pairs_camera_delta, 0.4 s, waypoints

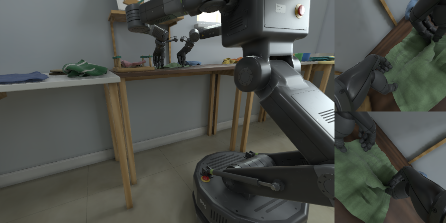R 109 -352 1202, 4 95 31, -68 -21 71, 0, tips 14 37 125, 20 50 126, 4 51 126, -12 47 122, -28 49 110. L -41 -325 1138, 3 95 32, 23 31 -92, 47, tips 14 -16 124, 21 -79 125, 4 -78 125, -13 -78 122, -27 -80 110. Base. Camera 848, -3 -95 -32

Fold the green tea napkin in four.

R: position x=+1 y=+4 z=+2 rotation rx=+0.0 ry=+0.1 rz=-0.1 thumb thumb_x=+4 thumb_y=+26 thumb_z=-10 index index_x=-1 index_y=-14 index_z=-5 middle middle_x=+0 middle_y=-6 middle_z=-3 ring ring_x=+0 ring_y=+1 ring_z=+0 little little_x=+0 little_y=+0 little_z=+0 | L: position x=+0 y=+5 z=+1 rotation rx=-0.8 ry=+0.1 rz=+0.0 grip=-10 thumb thumb_x=+1 thumb_y=-5 thumb_z=+0 index index_x=+0 index_y=+7 index_z=+0 middle middle_x=+0 middle_y=+5 middle_z=+0 ring ring_x=+0 ring_y=+6 ring_z=+0 little little_x=+0 little_y=+4 little_z=+0 | base forward=+0 left=+1 turn_left=+0.0
